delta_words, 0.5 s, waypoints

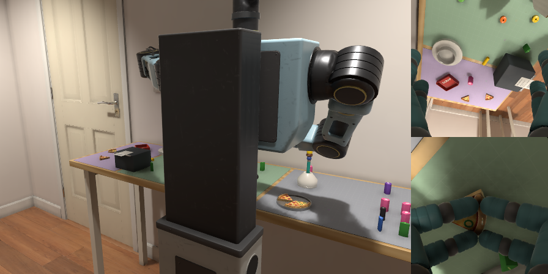R 120 425 1040, 0 100 0, -96 0 -27, 1, tips 19 -8 109, 19 9 109, -19 7 108, -19 -10 108. L -67 145 1408, -16 99 4, -24 0 -97, 112, tips 19 66 131, 19 -66 131, -19 -66 131, -19 66 131. Base. Camera 1245, 0 22 97, 100 1 0

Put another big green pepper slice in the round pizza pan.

R right 3 up 9 near 2 tipaway 0 close 1t500503498i500494496m500496497r500504498 L right 0 B500500500
